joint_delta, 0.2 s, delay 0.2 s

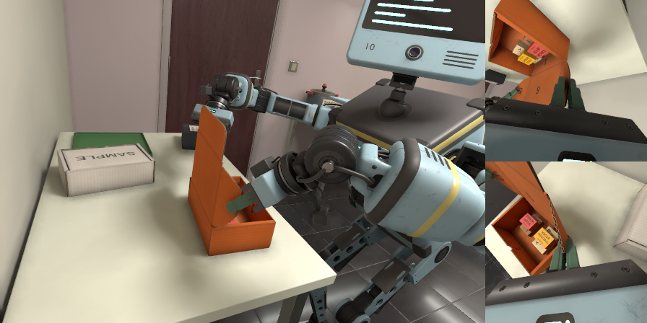R joints 127 43 -79 91 -85 61 -5, 653 -143 972, 42 53 -74, 80 -61 2, 4. L joints 131 42 -85 85 103 -59 -14, 666 153 975, 40 -55 -74, 83 56 3, 8. Torso joints 301. Base. Camera 872 559 1253, -41 -83 -38, -91 38 16

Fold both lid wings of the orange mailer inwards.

R531498455599335499811505 L548506438612334533825501 T502 B500500500
